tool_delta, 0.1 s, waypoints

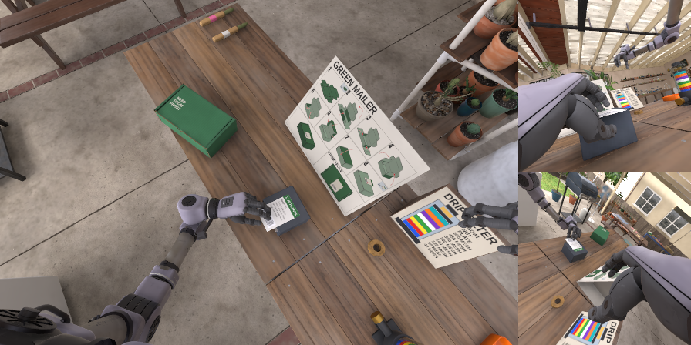R 454 489 57, -12 99 6, -77 -13 62, 72, tips 15 3 124, 24 90 125, 5 90 125, -11 40 66, -27 38 59. L 10 735 132, 84 49 -23, -54 80 -26, 36, tips 15 -21 124, 23 -72 125, 5 -72 125, -11 -40 66, -27 -38 59. Base. Camera 811, 0 93 36, 100 0 0

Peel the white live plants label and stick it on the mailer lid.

R501500500499500499499t501501500i500499500m500500500r500500500l500500499 L499497503500500500489t500495500i500507500m500507500r500500500l500500500 B500500500
